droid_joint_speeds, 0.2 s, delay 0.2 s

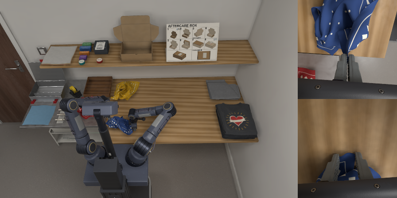R joints 31 64 57 120 -88 69 -13, 383 -110 820, 5 0 -100, -100 -8 -5, 30. L joints -16 25 8 112 -28 54 132, 393 97 963, 1 -1 -100, -100 1 -1, 2. Torso joints 517. Base. Camera -703 -291 2449, 66 3 -75, 1 -100 -3

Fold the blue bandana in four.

[-0.02, 0.04, -0.04, -0.02, -0.04, -0.02, 0.01, 0.73, 0.00, 0.00, 0.00, 0.00, 0.00, 0.00, 0.00, 0.99, 0.000, 0.000, 0.000, 0.00]
